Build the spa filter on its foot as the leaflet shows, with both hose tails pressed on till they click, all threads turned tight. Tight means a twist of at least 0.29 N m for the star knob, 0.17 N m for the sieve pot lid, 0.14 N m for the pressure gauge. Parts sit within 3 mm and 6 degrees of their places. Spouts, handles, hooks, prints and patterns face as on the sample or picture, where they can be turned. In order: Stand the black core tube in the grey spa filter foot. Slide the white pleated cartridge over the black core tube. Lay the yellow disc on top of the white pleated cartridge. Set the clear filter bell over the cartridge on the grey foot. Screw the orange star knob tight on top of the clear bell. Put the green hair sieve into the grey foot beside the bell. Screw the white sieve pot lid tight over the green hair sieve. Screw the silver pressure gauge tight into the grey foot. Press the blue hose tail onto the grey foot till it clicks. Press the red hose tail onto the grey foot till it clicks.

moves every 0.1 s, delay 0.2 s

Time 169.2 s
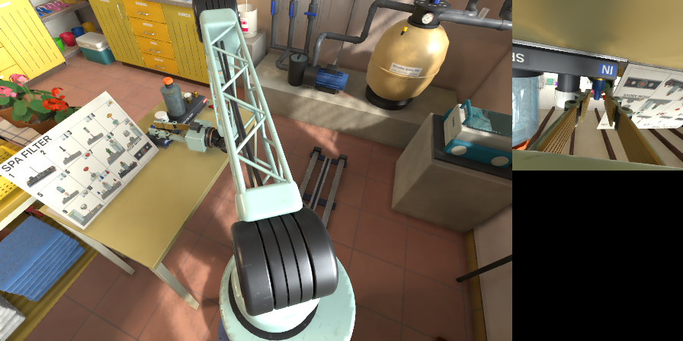C551 R392685456402499521479497402036e473568438

R543501521482473492500
R547501530486472486500
R544502536490474477500
R539503539494477470500
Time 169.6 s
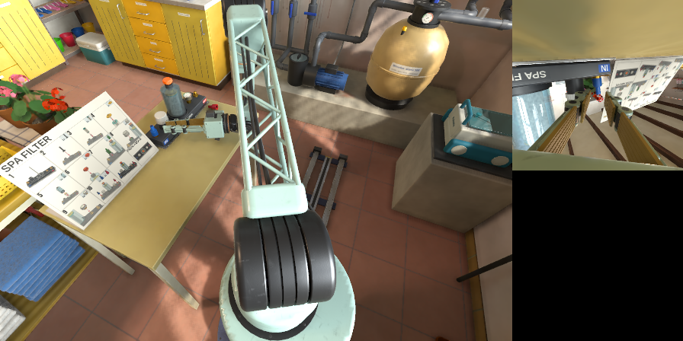C551 R407685460401505491507473404036e492567441

R532502539498481464500
R529503541500485461500
R525502543503490458500
R521503545506495456500
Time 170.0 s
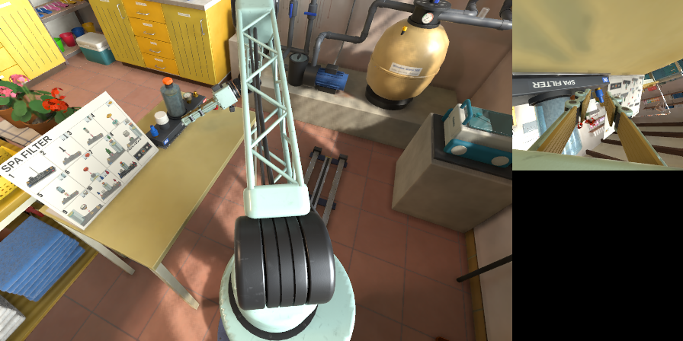C551 R423687475418540459523457413036e498560439

R517502547510499456500
R515503549513502456500
R512502551516505457500
R510502552519507459500
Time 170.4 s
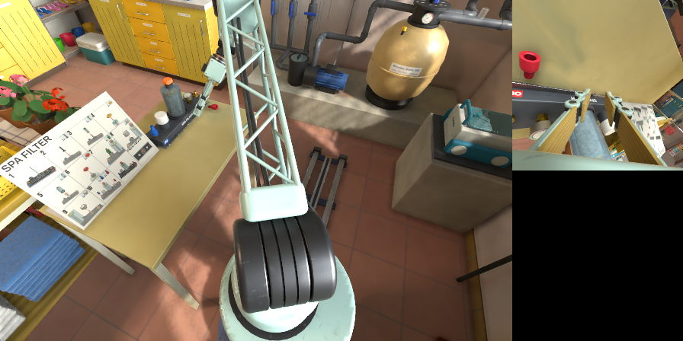C551 R432688494456579458503454411036e486551436

R508503550521508463500
R507504547522508468500
R505505536519506476500
R502507522513503485500
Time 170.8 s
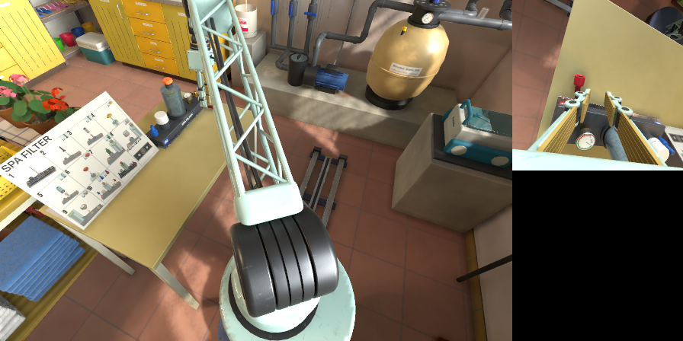C551 R437689514500598480475480405036e468550432

R501506510507501493500
R500504503504500497500
hold
hold
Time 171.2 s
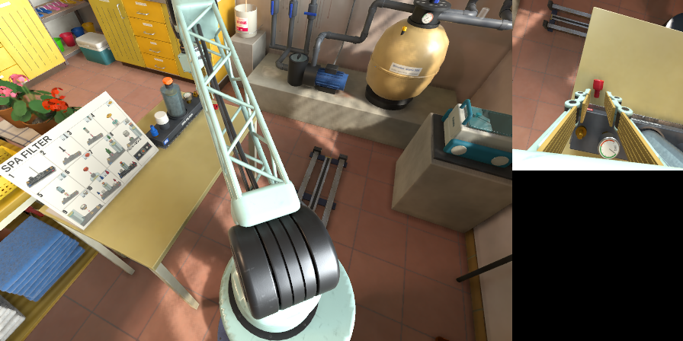C551 R438691522517598492469498405036e458553430

R499502500
R500513500
R500524500
R500527500
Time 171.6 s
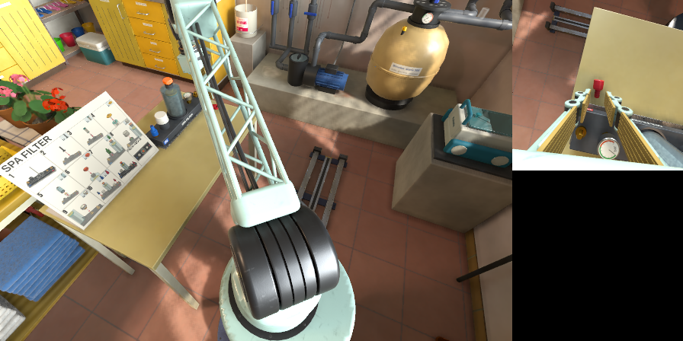C551 R438691522518598494469500405036e458552429

R500519500
R500509500
hold
hold
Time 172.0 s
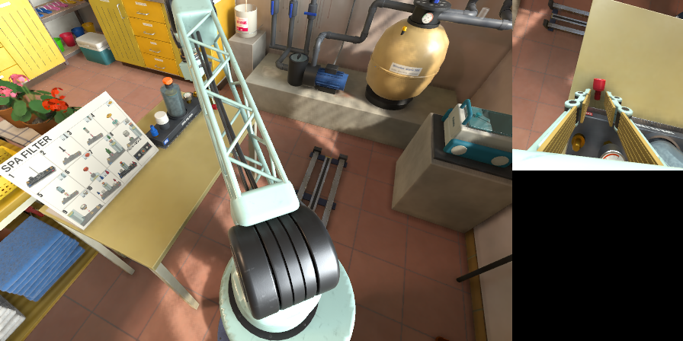C551 R438700522518598494469500405036e457558431

hold
R500500500500500500473
hold
hold
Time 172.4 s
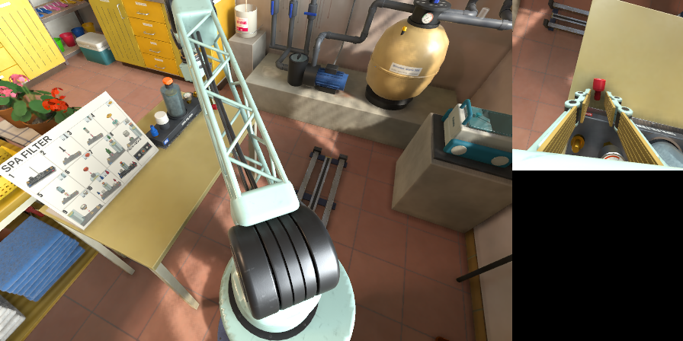C551 R438701522518598494469500405036e457558431

hold
hold
hold
hold
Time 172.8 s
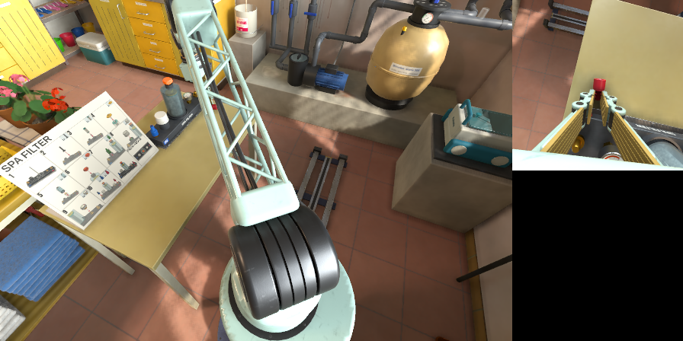C551 R438701522518598494469500405015e457559431

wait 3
R500493500497501505500
R499486500494501512500
R498480502490500523500
R497480503487500531500
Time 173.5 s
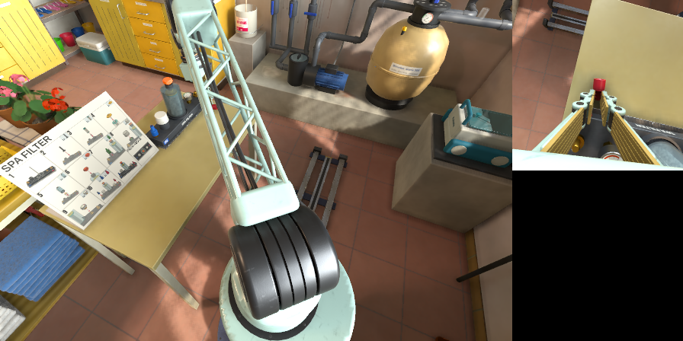C551 R438700522517598493469499405014e458558431

R494479506487499538500
R492478507490498542500
R490478510494497544500
R489477513498497546500
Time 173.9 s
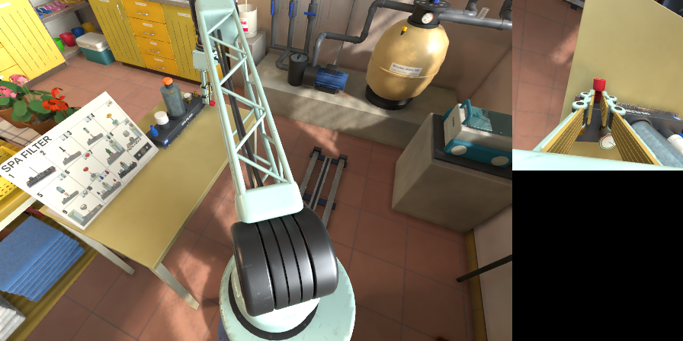C551 R436692523483596479474475407014e474560436

R487478514502497547500
R486477516506498548500
R487479516509501548500
R488484515511503547500
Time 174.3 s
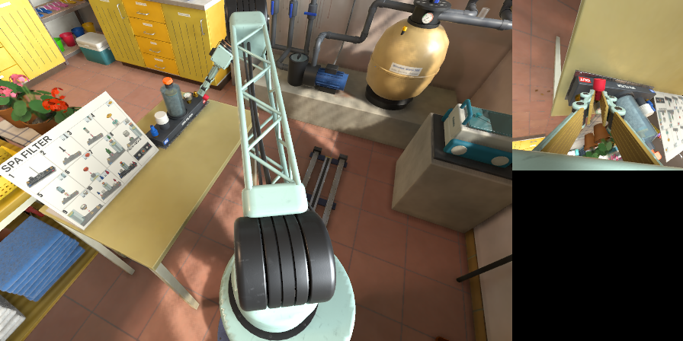C551 R431683527435571474498464407014e495574442

R490489513513505545500
R493494511515506541500
R495501508513507533500
R497509506507505519500
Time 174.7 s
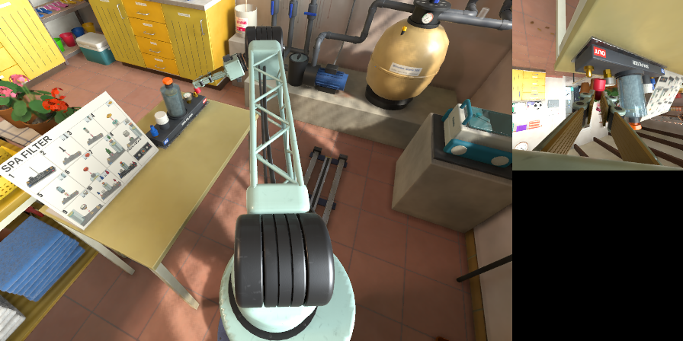C551 R426676533405526482514484402014e507596445

R498511504
R499507502501501502500
hold
hold
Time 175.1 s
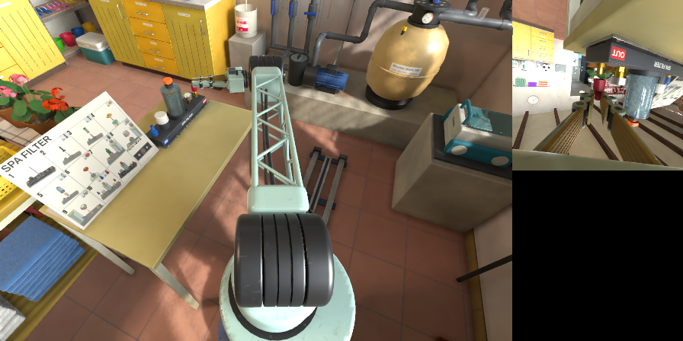C551 R424678536401500488512499401014e509617445

R500499500
R500502500
R500507501
R500512502
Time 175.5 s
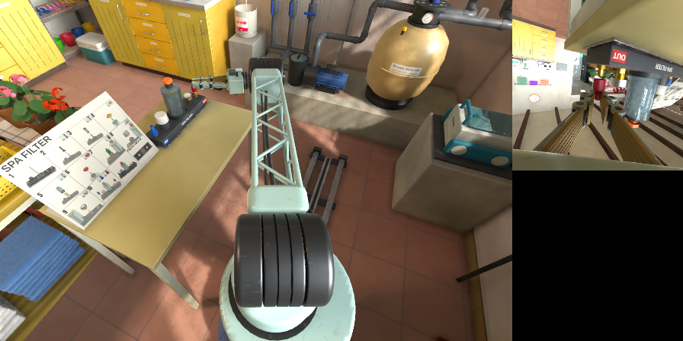C551 R424679536401499489511500401014e509617445

R500513501
R500513500
R500513500
R500512500
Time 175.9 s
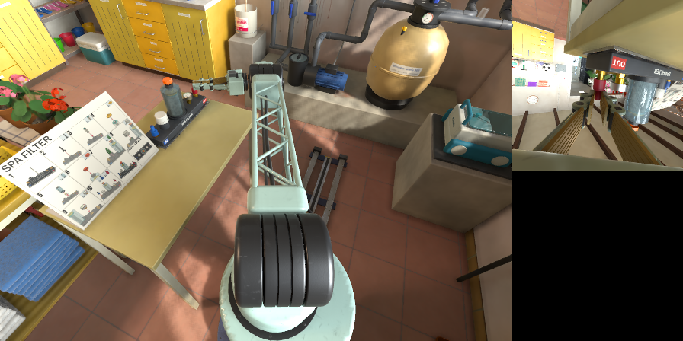C551 R424683536401500488512500401014e509623444

R500512501
R500514501
hold
R499514500
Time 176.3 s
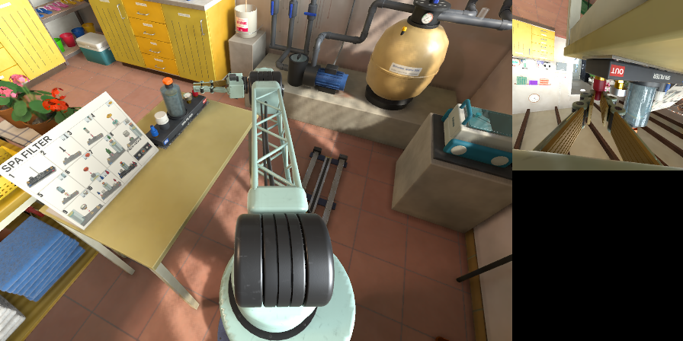C551 R424685536401498489511500401014e509629444

hold
hold
R500508500
R500503500500500498500
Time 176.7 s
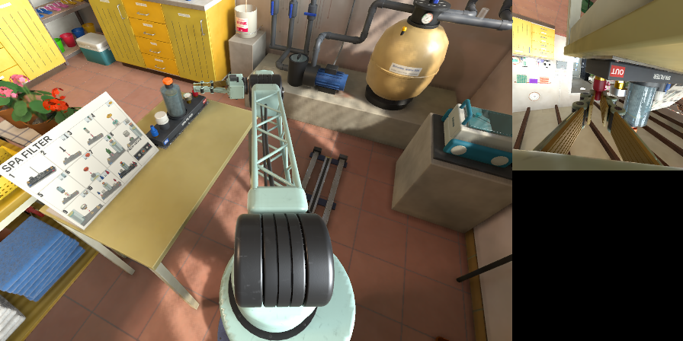C551 R424685537401496489511501401014e508631443

R500500500
R500497500
hold
hold
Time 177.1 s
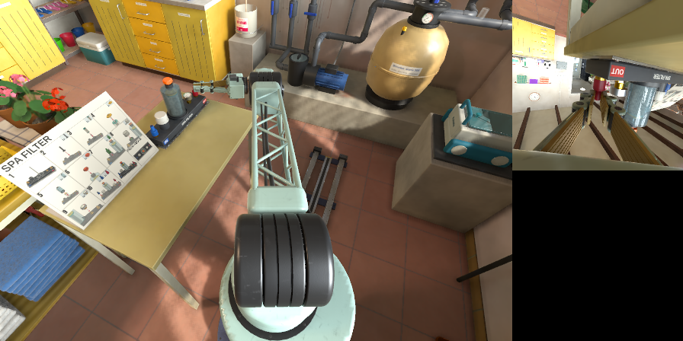C551 R424685536401497489511501401014e509628443

R500500500
hold
hold
hold
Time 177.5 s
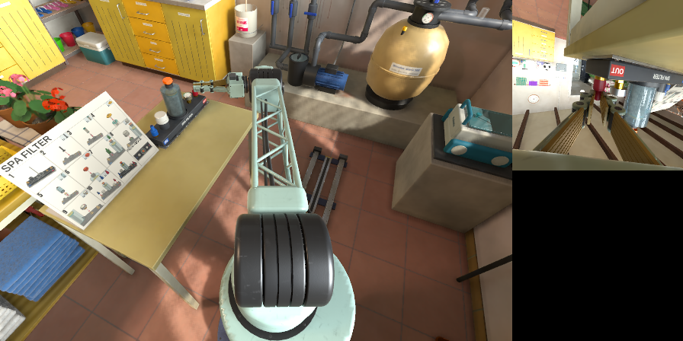C551 R424685536401499489511501401014e509626444

R500500500500500500500
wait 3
R500500500500500500513
hold
hold
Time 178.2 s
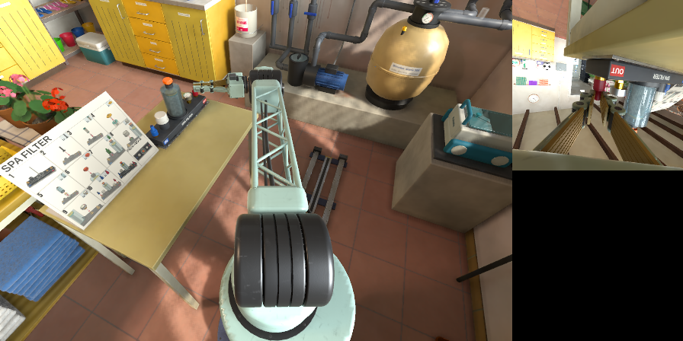C551 R424685536401498489511501401014e509627443

hold
hold
hold
R512498499
R524495496
